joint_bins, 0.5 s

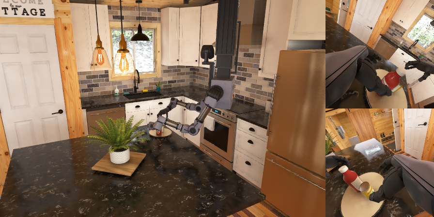R joints 35 7 68 59 -74 -1, 635 -136 136, -20 75 -63, 97 26 0, 74, tips 15 2 124, 25 91 126, 5 92 125, -15 92 122, -37 91 108. L joints 21 6 84 63 -60 15, 614 114 146, 1 -91 -41, -100 0 -1, 89, tips 15 6 124, 25 -99 126, 5 -99 125, -15 -99 122, -39 -97 106. Torso joints 621. Base. Camera -238 2064 960, 35 -89 -29, -93 -37 -1

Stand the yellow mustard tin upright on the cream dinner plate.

135 138 123 139 123 129 197 128 128 128 128 128 128 128 128 128 128 128 128 128 128 128 131 129 150 95 107 148 236 128 128 128 128 128 128 128 128 128 128 128 128 128 128 128 128 128 128 128
